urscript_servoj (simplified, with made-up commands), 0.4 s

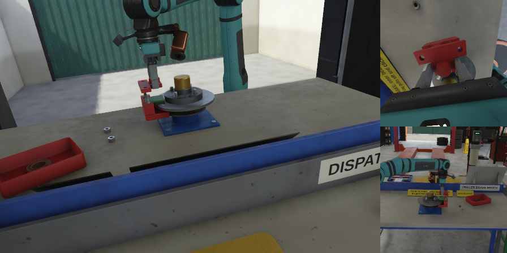R joints 60 1 96 0 83 -138, 370 -526 148, 0 0 -100, -98 21 0, 52. Camera 1168 -785 371, -82 38 -42, 45 89 -8
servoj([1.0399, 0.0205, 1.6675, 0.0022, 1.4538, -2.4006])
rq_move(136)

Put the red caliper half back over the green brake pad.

servoj([1.0389, 0.0196, 1.6765, 0.0012, 1.4432, -2.3995])
rq_move(159)
